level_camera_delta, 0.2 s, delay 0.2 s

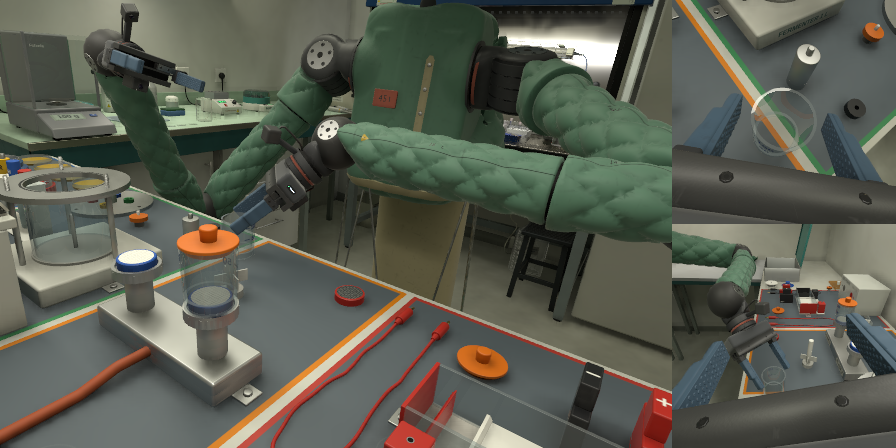R -283 45 786, 78 13 -62, -58 -26 -78, 110. L -147 263 702, -76 64 -11, -15 0 99, 75. Camera 333, 2 35 94, 100 -7 0

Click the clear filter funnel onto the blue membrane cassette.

R500500500500500500500 L493522498500500500500
